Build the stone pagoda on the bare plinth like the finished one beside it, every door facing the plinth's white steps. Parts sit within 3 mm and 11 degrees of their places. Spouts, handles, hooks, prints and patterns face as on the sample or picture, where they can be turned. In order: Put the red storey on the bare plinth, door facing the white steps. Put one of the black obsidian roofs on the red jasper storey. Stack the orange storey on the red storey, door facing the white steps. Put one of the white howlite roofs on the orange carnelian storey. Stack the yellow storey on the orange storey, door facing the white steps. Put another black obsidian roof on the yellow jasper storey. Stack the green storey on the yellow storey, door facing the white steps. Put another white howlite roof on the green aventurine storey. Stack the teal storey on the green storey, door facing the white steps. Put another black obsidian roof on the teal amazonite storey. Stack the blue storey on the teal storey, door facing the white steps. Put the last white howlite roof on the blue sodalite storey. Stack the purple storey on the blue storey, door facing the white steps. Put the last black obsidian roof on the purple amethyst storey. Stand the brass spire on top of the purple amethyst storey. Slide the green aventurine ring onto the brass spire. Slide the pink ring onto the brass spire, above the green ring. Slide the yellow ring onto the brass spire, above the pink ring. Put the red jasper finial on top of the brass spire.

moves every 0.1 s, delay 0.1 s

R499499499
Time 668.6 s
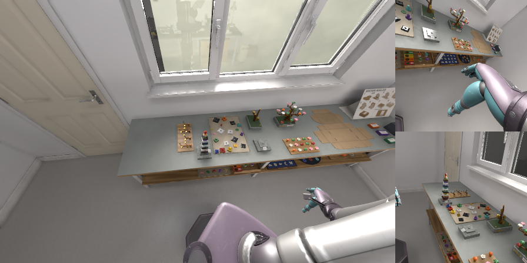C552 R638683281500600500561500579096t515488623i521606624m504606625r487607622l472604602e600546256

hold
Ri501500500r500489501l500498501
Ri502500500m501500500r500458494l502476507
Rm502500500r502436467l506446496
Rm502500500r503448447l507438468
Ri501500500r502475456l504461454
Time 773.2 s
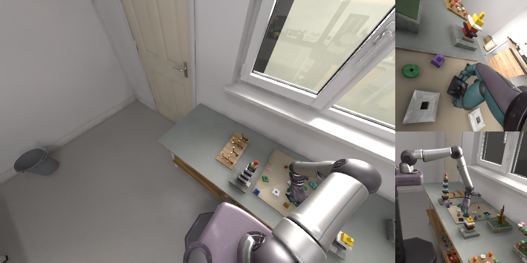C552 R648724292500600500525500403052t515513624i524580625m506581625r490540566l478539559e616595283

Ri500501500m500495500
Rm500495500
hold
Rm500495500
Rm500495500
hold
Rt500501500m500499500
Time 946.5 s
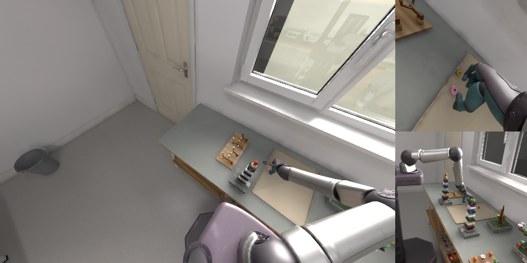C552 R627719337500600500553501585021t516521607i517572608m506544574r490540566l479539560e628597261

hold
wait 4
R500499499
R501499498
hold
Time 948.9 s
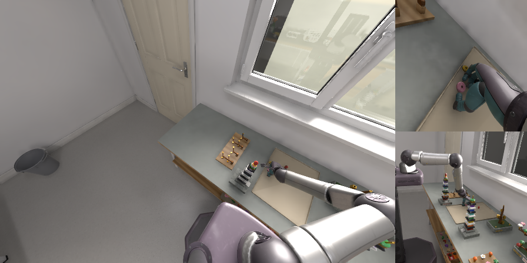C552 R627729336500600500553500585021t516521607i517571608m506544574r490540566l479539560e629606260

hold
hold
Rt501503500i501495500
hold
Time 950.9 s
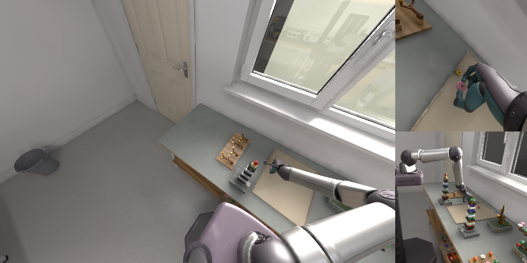C552 R627718336500600500553500585012t518528606i518565608m506544563r490541557l478541552e627595260

R502486496
R507474487e499476485
R512464477
R519454463
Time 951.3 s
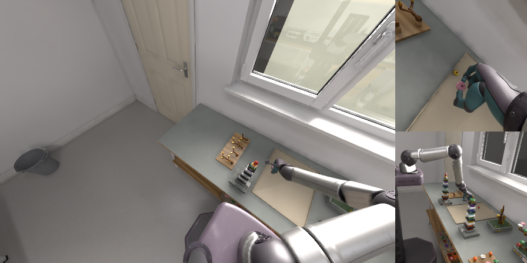C552 R629711333500600500553500585012t518528606i518565608m506545563r490543556l478542551e627589256

R525449453
R529447445
R531448440500500500500
R531449438
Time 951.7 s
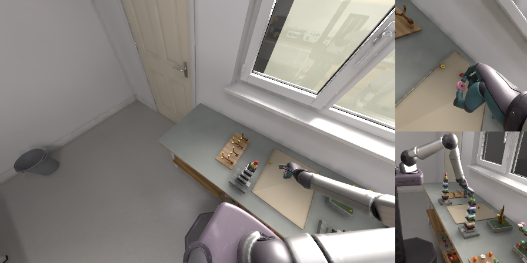C552 R637695317500600500553500585012t518528606i518565608m506545563r490543556l478542551e623571241

R532450438
R532451438501500500500
R532451438
R532451438
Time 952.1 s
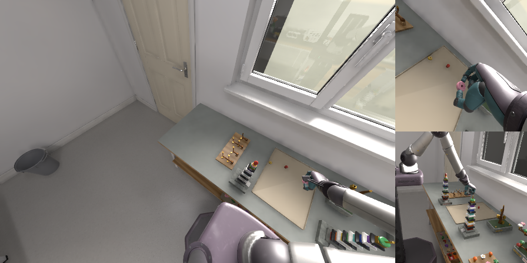C552 R646681300500600501553499585012t518528606i518565608m506545563r490543556l478542551e617560228

R532450438
R532450438e462469469
R532450438e463473474
R532451438e466478478
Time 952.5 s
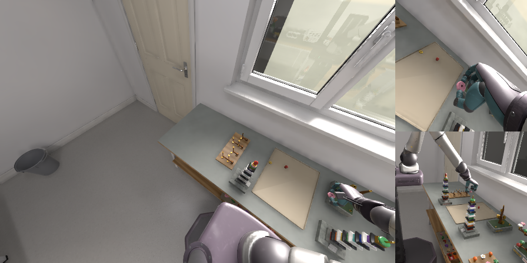C552 R658663278500600501553499585012t518528606i518565608m506545563r490543556l478542551e602547212

R532452438500500499500e470483481
R531456439e476488484
R530462441e483493485
R528473446e492500486
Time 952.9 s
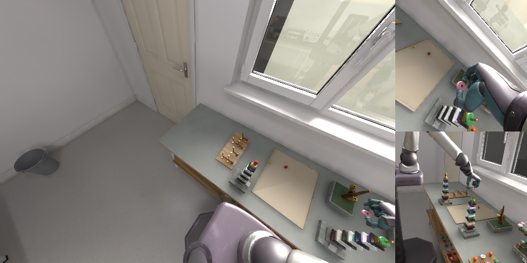C552 R668650261501600501553499585012t518528606i518565608m506545563r490543556l478542551e594543208

R525483452e499505486
R520495461e504509487
R515503470e507511488
R509508481e508510491
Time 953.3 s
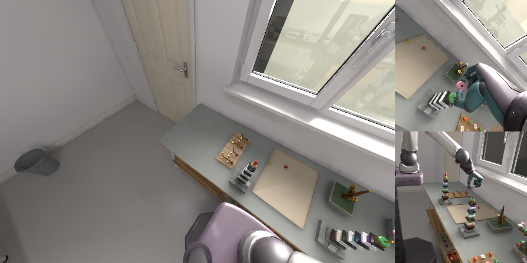C552 R676645244501600501553499585012t518528606i518565608m506545563r490543556l478542551e593544202

R505508489e507508493
R502506494e505505496
Re502502498
hold
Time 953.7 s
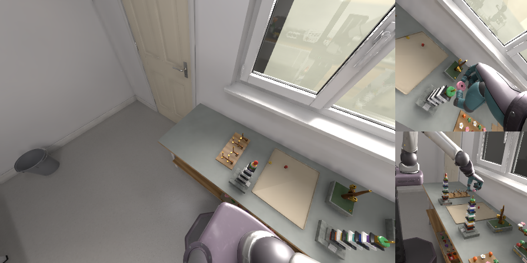C552 R678648241501600501553499585012t518528606i518565608m506545563r490543556l478542551e595546200

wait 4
R498499501
hold
hold
hold
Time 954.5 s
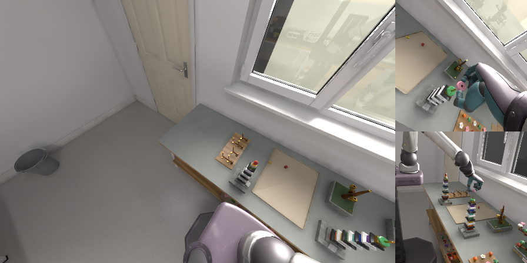C552 R677648241501600501553499585012t518528606i518565608m506545563r490543556l478542551e595546201

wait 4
R499504500
R500509499
R500516498
R500519498
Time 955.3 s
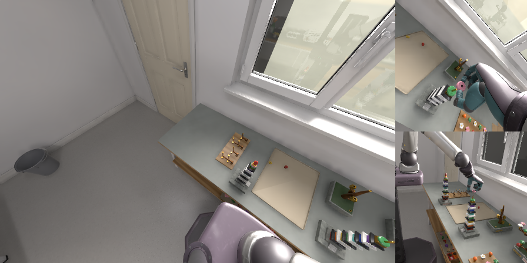C552 R678650241501600501553499585012t518528606i518565608m506545563r490543556l478542551e595547200

R500517499
R499514500
R499509500
R499506500
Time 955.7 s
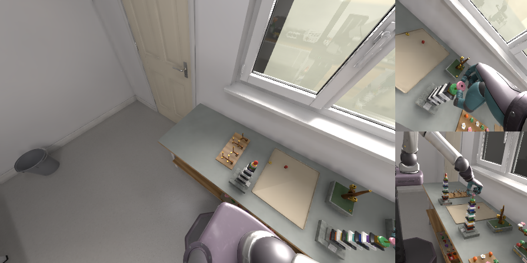C552 R678656241501600501553499585012t518528606i518565608m506545563r490543556l478542551e598550198

R499503500
R499501500
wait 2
R499504500
R499508500
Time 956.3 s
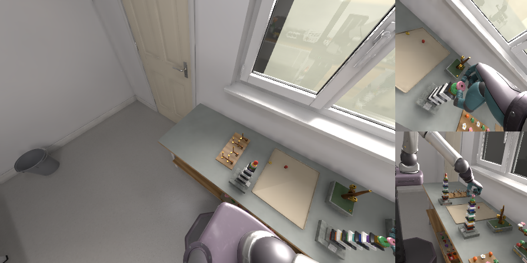C552 R678657241501600501553499585012t518528606i518565608m506545563r490543556l478542551e599551198

R499512500t501503499i500495498
R499513500
R499511501
R499508501
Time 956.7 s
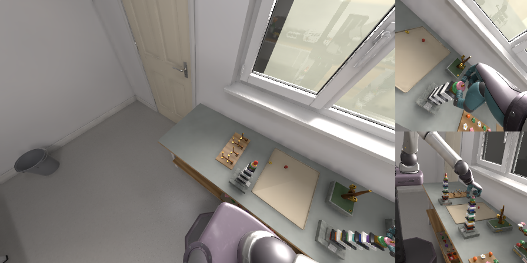C552 R678660241501600501553499585012t518528607i517565608m506545563r490543556l478542551e600553197

hold
hold
R499501500
hold
hold
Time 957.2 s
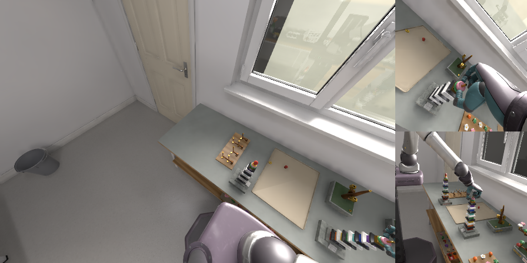C552 R678662241501600501553499585012t518528606i517565607m506545563r490543556l478542551e601554197

Rt500502499i500497499
Rt500500501i500499500
R499500500t500498500i500502500
Rt500495501i500504500
Rt499494500i499506500m500499503r500499502l500499501
Rt498494500m500499506r500497503l501497503
Rm500500507r500498506l500499504
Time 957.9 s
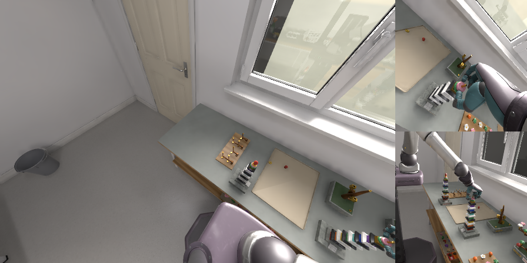C552 R678662241501600501553499585019t518523606i517570608m506544564r490542557l478541551e601554197

Rt499499500m500500506r500499504l500499503
Rt500501500m500500506l501499506
Rt500502500r500500502
hold
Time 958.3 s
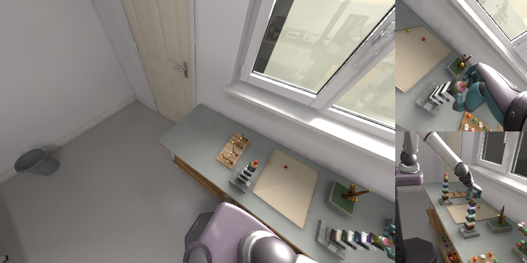C552 R678662241501600501553499585022t517521606i517572608m506544571r490541561l478540556e601554197

Rr500500502
R498495500r500500502
R498490500r500500502
R498479500r500500502
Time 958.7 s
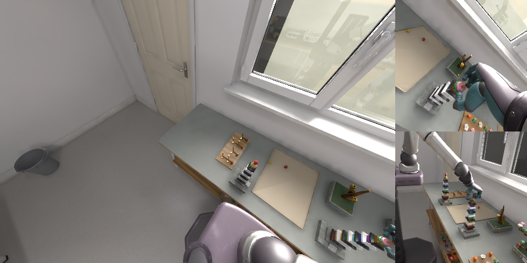C552 R678661241501600501553499585020t517523606i517572608m506544574r490541564l479539559e601553197

R499467500
R498462503t500501500i500498500
R496464508t500504499i500496499m500500498r500500498l500501498
R491476519t500501500i500499500m500500501r500500501l500501500
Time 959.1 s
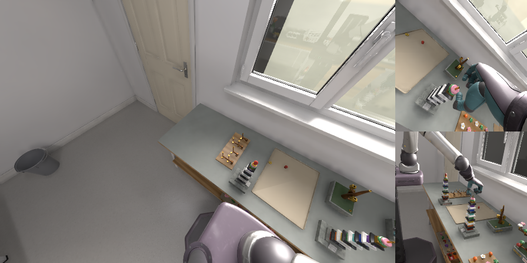C552 R678652241501600501553499585019t517523606i517571608m506544574r490541566l479539559e597549199

R485492534500501501500t500503499i500497499m500500499r500500499l500500499
R479509549t500499500i500499500m500500501r500500501l500500501
R474523562500503501500t500502499i500497499m500500499r500500499l500500499
R471533569500503500500t501499501i500501501m500500501r500500501l500500501
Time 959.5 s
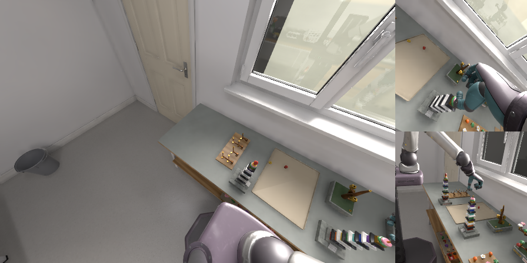C552 R674650252500600501554499584016t517525606i517568607m506544573r490540565l479539559e595545204

R469539571500504500500
R469542571t500499501
R469542571500504500500
R469542571500504500500
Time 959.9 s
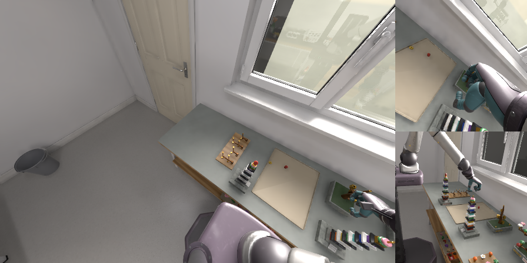C552 R664664278500600501557499582016t517525606i517569608m506544574r490540566l479539559e604548215

R469542571500504499500
R469543571500504499500
R469543571
R469543571500503500500e522531564
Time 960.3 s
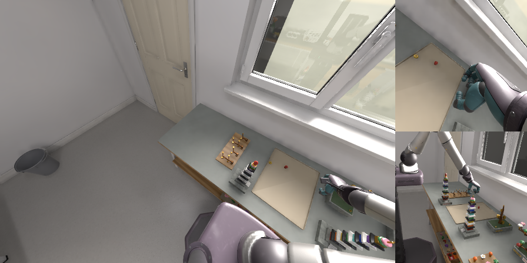C552 R654678301500600501561499579017t517525606i517569608m506544574r490540566l479539559e613555232

R469542571499504500500e517534567
R469543571499504500500e512536569
R470543570499504500500e506538571
R471544568500503499500
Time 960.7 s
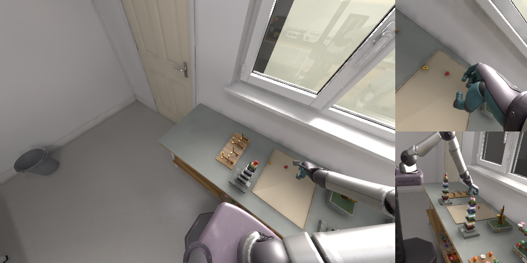C552 R645692324499600500564501577017t517525606i517569608m506544574r490540566l479539559e618566253

R472545564500503499500
R475546557
R479544548500502500500
R484541536
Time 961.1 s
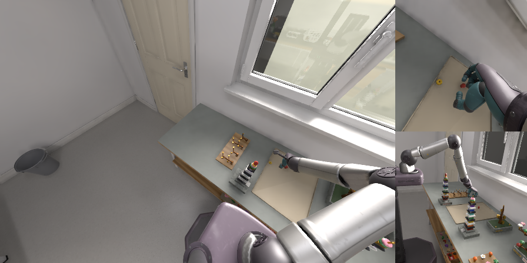C552 R637707343500600499566501575017t517525606i517569608m506544574r490540566l479539559e617581273

R488536525
R492530515
R496522508
R498514503
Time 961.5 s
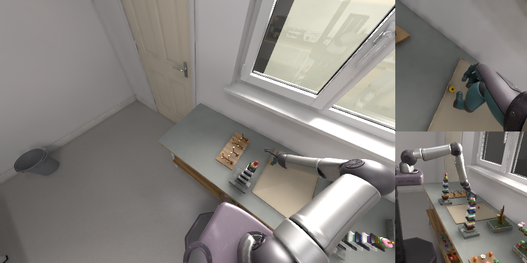C552 R634717350499600499566501575017t517525606i517569608m506544574r490540566l479539559e616589280

hold
hold
hold
hold
hold
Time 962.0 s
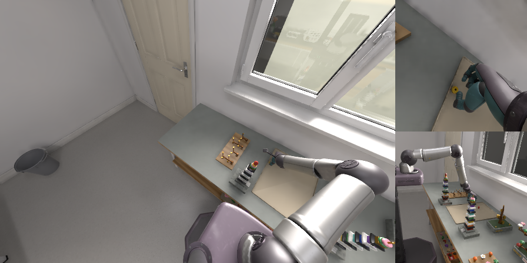C552 R634720351500600500567501575017t517525606i517569608m506544574r490540566l479539559e617593281

R500499499
R501499498
hold
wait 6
R500505499e504510498
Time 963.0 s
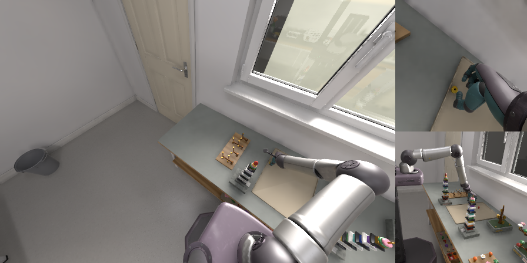C552 R634720351500600500567501575017t517525606i517569608m506544574r490540566l479539559e617593281

R499511499e505515498
R499520498e506522498
R499524499
R500522498
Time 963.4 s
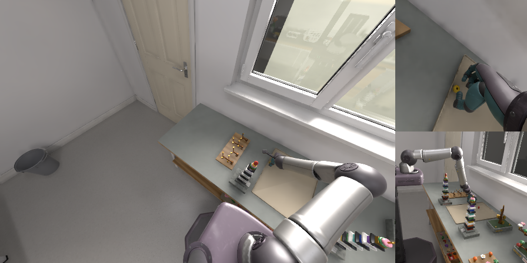C552 R634725350500600499566501575017t517525606i517569608m506544574r490540566l479539559e618598280

R500516499
R500508499
hold
hold
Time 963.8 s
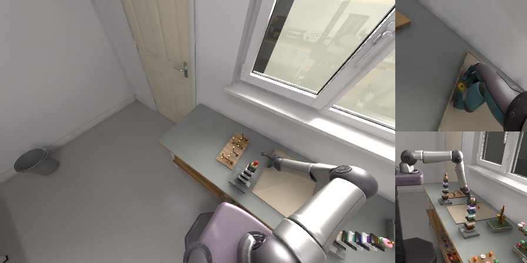C552 R634729350500600500567500575016t517525606i517569608m506544574r490540566l479539559e619602280

Rt500505500i500495500
hold
Rt501504500
Rt501502500i501495500
hold
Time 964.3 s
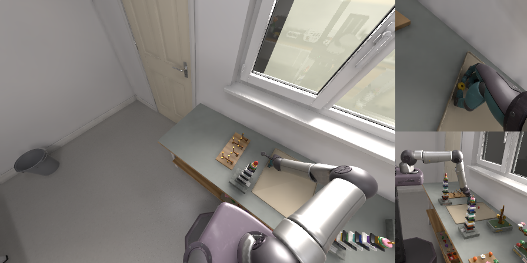C552 R634729350500600500567500575010t517529607i517565607m506544574r490540566l479539559e619602280

Rt500502500i501495501
Rt500499499i500499499
R499501499t500502498i500497498m500500497r500500498l500500498
R499500499t500503498r500500497l501500497
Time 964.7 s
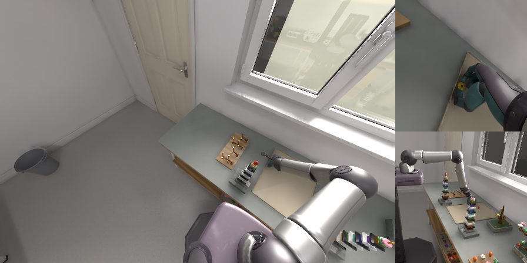C552 R634729350500600500567500575009t518529607i518563608m506544574r490540566l479539559e619602280

R500495499t500505498i500496499m500500497
R500489499m500500497r500500497l501501497
R500479499t500503499i501495499m500500497r500500497
R500472499m500500497l500500498
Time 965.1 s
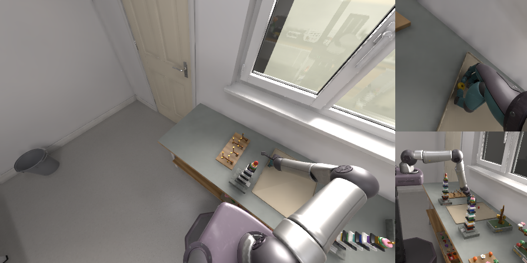C552 R634727350500600500567500575007t518531606i518563608m506544570r490540562l479540556e619601280

R499471499t500503499m500500497r500500497l500500498
R500477499
R499486499i501495498m500500497r500501497l500501498
hold
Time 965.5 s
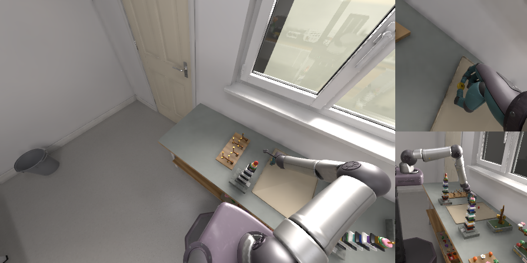C552 R634719350500600500567500575007t518531606i518563608m506544567r491540559l479540553e617593280

Rm500500497l500501498
R500498500m500501498r499501498
hold
hold
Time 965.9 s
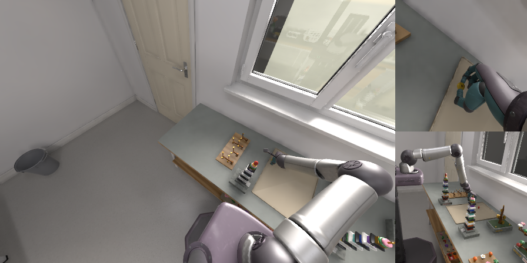C552 R634718350500600500566501575008t518531606i518563608m506545563r490542556l478541551e617592280

R501493497
R502485494
R506472483
R511462471e505465471
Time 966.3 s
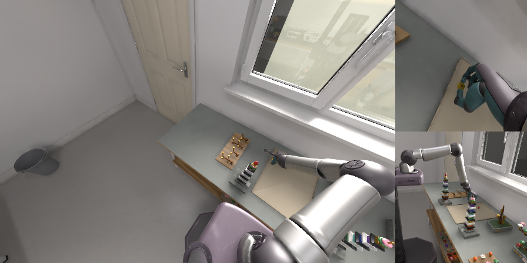C552 R634716349500600500566500575008t518531606i518563608m506545563r490542556l478541551e617590280

R518453456501500499500e508456456
R522449444e507452445
R525448435e504451438
R526449431500500499500
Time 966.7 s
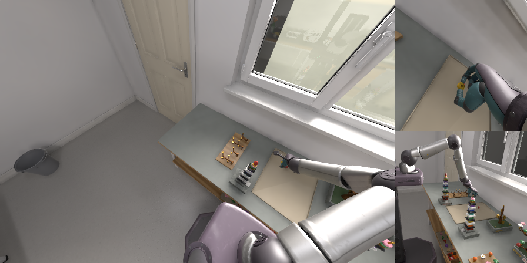C552 R640701336501600501567499575008t518531606i518563608m506545563r490542556l478541551e619577268

R527450430500500499500
R527451430500500499500
R527451430501500499500
R527452429
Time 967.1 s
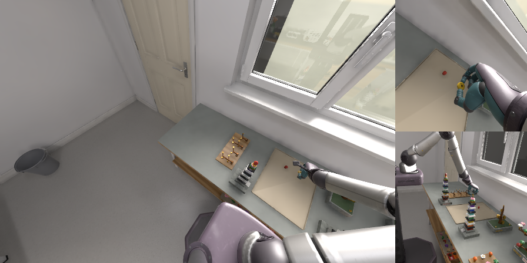C552 R649685314502600501567498575008t518531606i518563608m506545563r490542556l478541551e617562247

R527452429501500499500
R527451429
R527451430500500498500
R527451429
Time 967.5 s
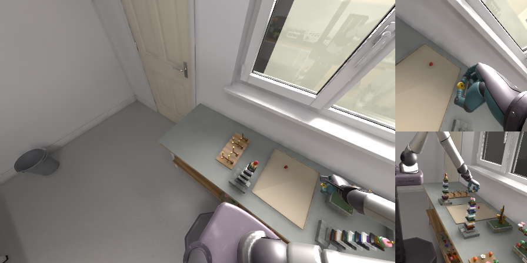C552 R659667289504600502567496575008t518531606i518563608m506545563r490542556l478541551e606548222

R527452430501500498500
R528452429e464483462
R527456430501500499500
R526461433
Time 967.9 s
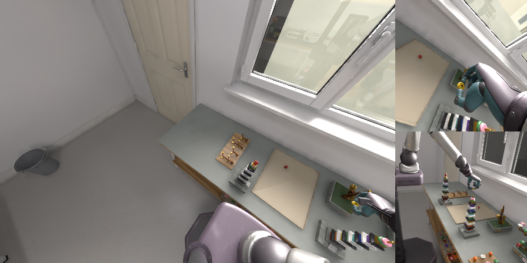C552 R668652266506600503567494574008t518531606i518563608m506545563r490542556l478541551e594542209

R523471439500500499500
R521481445t501503499i501494497r500501499l500501500
R517494455
R514503465
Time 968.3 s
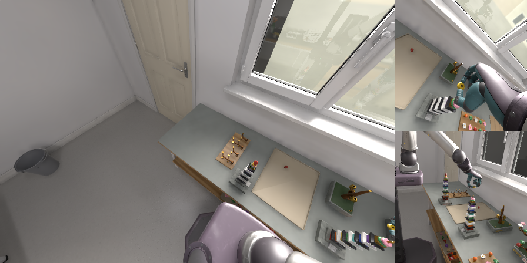C552 R675645248506600503566494574008t518531606i518562608m506545563r490542556l478542551e589542202

R509509477
R505509486
hold
hold
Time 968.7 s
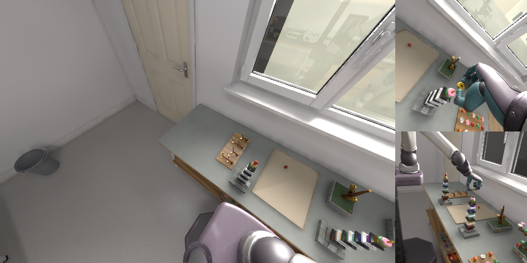C552 R678647242506600503566494575008t519531606i518562608m506545563r490543556l478542551e590544199

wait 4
R498500501
R498500502
hold
R499499501
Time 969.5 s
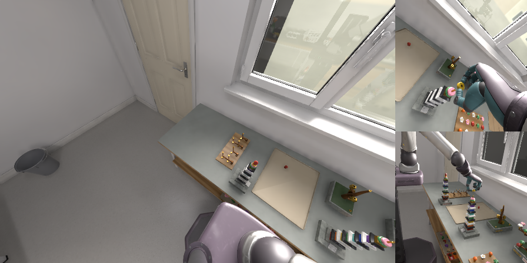C552 R678648242506600503567494574008t519531606i518562608m506545563r490543556l478542551e591545198

hold
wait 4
R499504499
R500509497
R500515497
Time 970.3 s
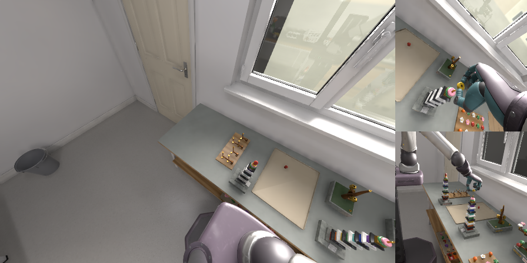C552 R678648242506600503566494574008t519531606i518562608m506545563r490543556l478542551e591545198

R500518497500500501500
R500517498
R499514499
R499509499
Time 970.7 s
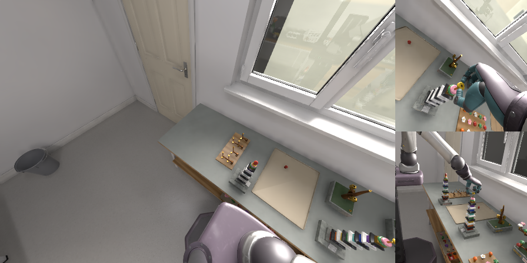C552 R678654241505600503567494574008t519531606i518562608m506545563r490543556l478542551e594548196

R499507500
hold
hold
hold
